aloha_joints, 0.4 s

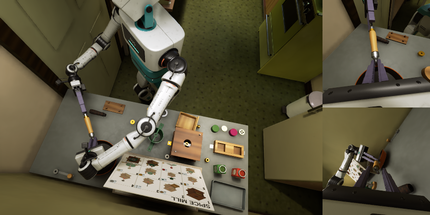R joints 31 18 -33 85 -86 53 14, 541 59 955, 23 95 -22, 18 -26 -95, 46. L joints 74 29 -69 32 -68 95 -102, 580 223 913, -16 -65 -74, -97 23 0, 11. Torso joints 382. Base. Camera 408 559 1866, -25 -28 -93, -82 57 5
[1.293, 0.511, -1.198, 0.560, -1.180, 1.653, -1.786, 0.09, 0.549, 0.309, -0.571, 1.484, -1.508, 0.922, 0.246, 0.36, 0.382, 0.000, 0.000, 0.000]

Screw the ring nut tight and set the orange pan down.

[1.293, 0.515, -1.195, 0.562, -1.176, 1.657, -1.786, 0.00, 0.545, 0.307, -0.567, 1.488, -1.512, 0.924, -0.551, 0.36, 0.382, 0.000, 0.000, 0.000]
